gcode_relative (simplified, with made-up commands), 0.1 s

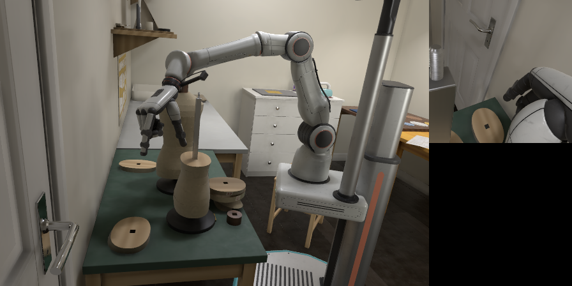R 556 379 271, -23 16 -96, 48 88 4, 97, tips 21 -15 176, 21 146 177, 9 62 105, -14 57 92, -31 56 83. Base. Camera 232 1267 608, 17 -93 -32, -97 -21 8

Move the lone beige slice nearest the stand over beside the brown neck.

G91 G1 X7.4 Y9.1 Z-12.1 A-0.5 B-1.3 C3.8 S97.3
